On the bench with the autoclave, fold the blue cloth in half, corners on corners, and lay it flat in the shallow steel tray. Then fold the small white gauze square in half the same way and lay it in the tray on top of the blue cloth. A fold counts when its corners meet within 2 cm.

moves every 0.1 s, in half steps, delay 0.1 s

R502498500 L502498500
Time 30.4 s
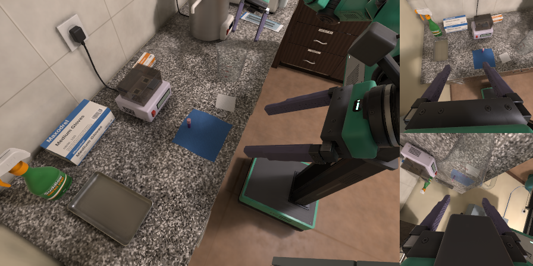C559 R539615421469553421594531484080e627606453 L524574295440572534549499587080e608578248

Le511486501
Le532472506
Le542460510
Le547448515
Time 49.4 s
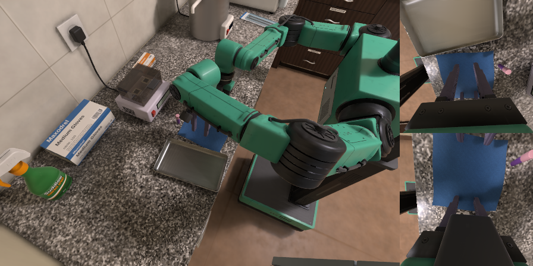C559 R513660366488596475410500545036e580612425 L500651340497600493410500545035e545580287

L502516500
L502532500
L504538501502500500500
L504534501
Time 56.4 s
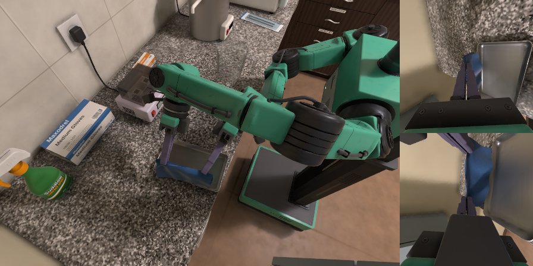C559 R502637298447538424513592538002e579629401 L475636305476579443524561575002e545575295

hold
hold
hold
hold
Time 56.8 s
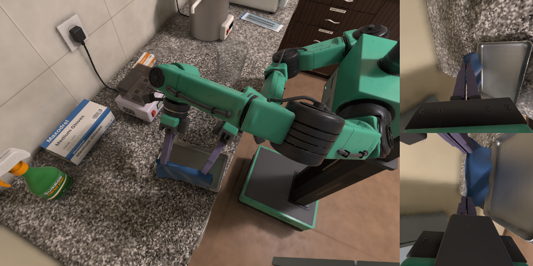C559 R502637298447538424513592538002e579629401 L475636305476579443524561575002e545575295

hold
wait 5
R504500499 L502500501
R503514497 L502514500500500502500
R503528497 L502528500
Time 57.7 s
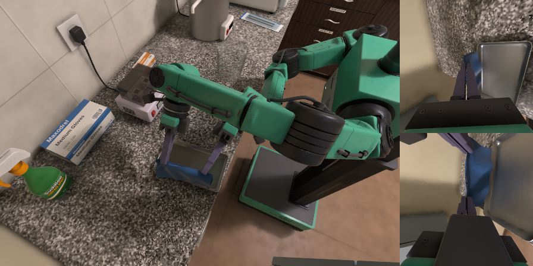C559 R502638298447538424513592538002e579630401 L475638305475579443524561575002e545576295

R505528505504500499500 L504530507500502502500
R508520517508500498500 L506524517502502501500
R513514526512498497500 L511512526
R514508532516498496500 L512506532504500499500
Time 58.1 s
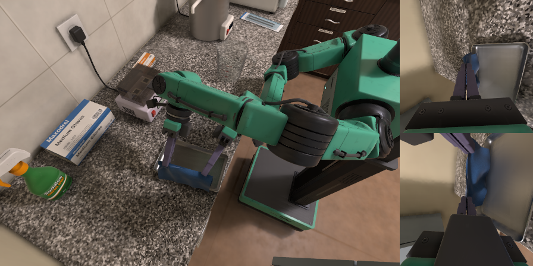C559 R503644301448543426514589543002e580631403 L476644308475579444524561576002e543577296

R514508532517500496500 L513508534506500499500e492512508
R513510530517500494500 L513510534e489518505
R513514528517500494500 L514514532504500499500
R511518528517498494500 L512518530504500499500
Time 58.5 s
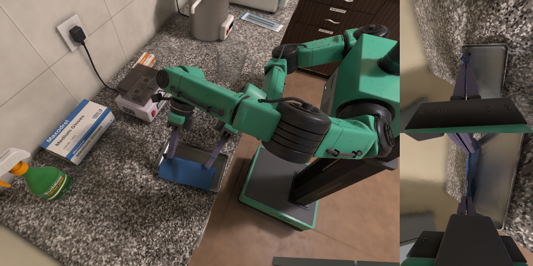C559 R505646307449554433517583554002e579627407 L478646316476581447524558578002e542579298

R511520526517498494500 L512520530504500499500
R511522526515500494500e496484509 L511522528504500499500
R510524522512500497500 L510524524504502499500
R508524517510500498500 L509526520
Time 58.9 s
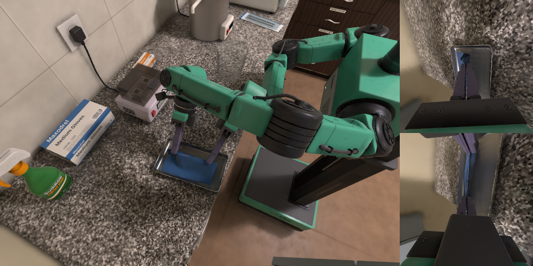C559 R507652313452563439519576562002e578625410 L480652322476583449525556579002e540581301

R508524515509500496500 L508528517502500500500
R508522515507500496500 L506524515
R507512511504500499500 L504514509502500500500
hold
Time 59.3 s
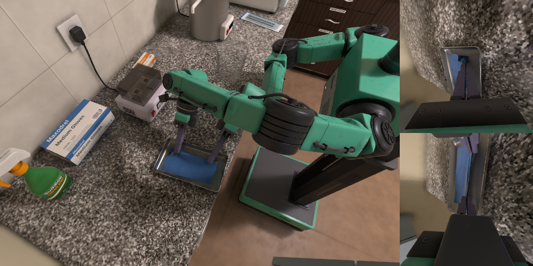C559 R508656316453567442521572566002e579625411 L481657324477583450525555580002e539583303

hold
R504498499
R502498500500500500510 L502498500500500500510
R501494498 L499496496
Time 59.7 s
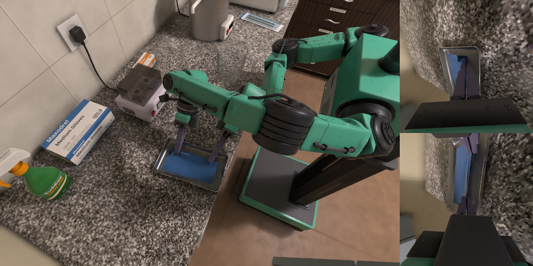C559 R508656316453567442521572566005e579625411 L481657324477584450525555580002e539583303

R501490496500502500509 L501492494500500502512
R503486505 L504486501
R508482517 L507482513500502500500
R508478525504500499500 L509476520e498502509
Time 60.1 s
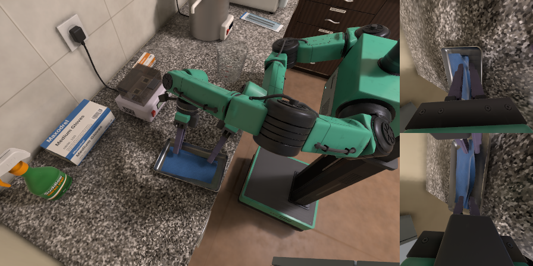C559 R508654316452567443521572566014e579625412 L481655325476584451526554580014e540582302

R509474529510500498500 L509470520500500500500e499500506
R513464536519500495500 L507460511e501496504
R515456544531502492509 L501448504e504490501
R518462557539502490500 L494442491502500500500
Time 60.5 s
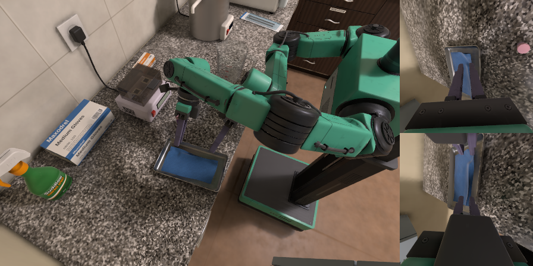C559 R510647324455576454524561576014e577616414 L481646328476584451526554580014e540580302

R520474573541502490524 L486442479
R523490593545502489500e499450515 L477446466501502498500
R524500607547502488515e505454519 L472452460501502498500
R523504612547502488500e507462521 L472462462501502498500
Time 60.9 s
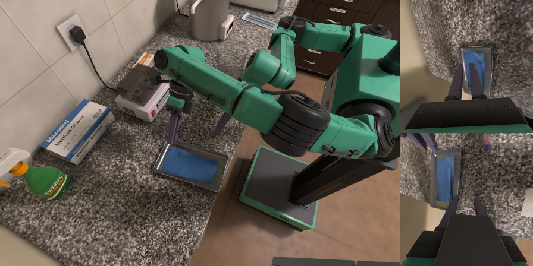C559 R515644344460590481529531590053e577605417 L476635321477585453527552581014e542577299

R525506609545504489509 L477474466
R526508605538504488500 L489486480
R524510599531502490500 L499492494500500500500
R525518593519502495500
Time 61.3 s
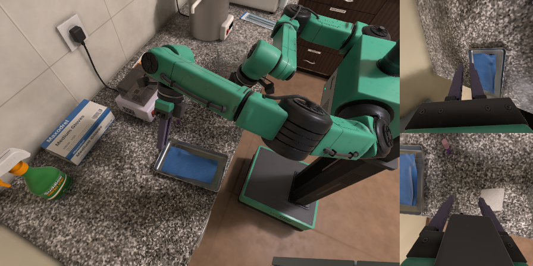C559 R519646364466594506532506595062e579602421 L473631316478586453528551581014e542578299

R524522583 L503498503
R521520567
R517516551
R511510528
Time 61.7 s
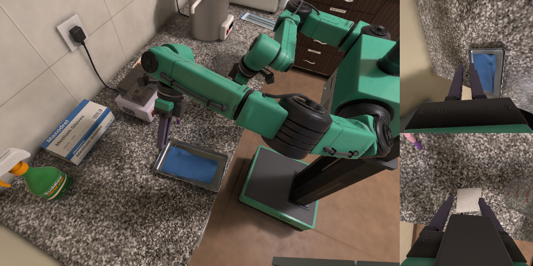C559 R524650381467594511532500595062e586604435 L473631316478586453529551581014e542578299

hold
hold
hold
hold
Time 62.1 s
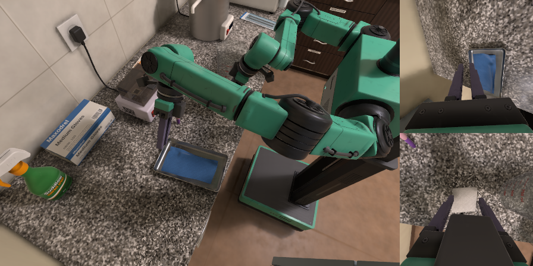C559 R524651382468594511532500595062e586605436 L473631316478586454529551581014e542578299

hold
R500518498e500500502
R499536494498498500500e498512500
R499536496e498520500
R501530498e500514500
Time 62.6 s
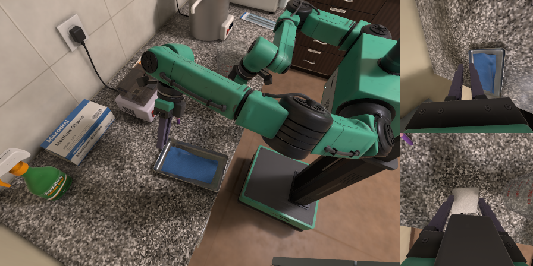C559 R523656382468594511532500595062e586607436 L473631316478586453529551581014e542577299

R502518500
R502502500500500500500
hold
hold
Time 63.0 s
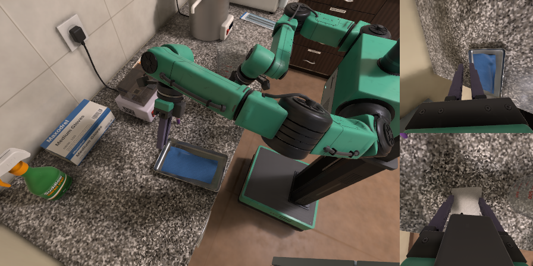C559 R523659381468594511532500595062e586607436 L473631316478586453529551581014e542578299

hold
R502502501
R502504501
R502506501
R502508501
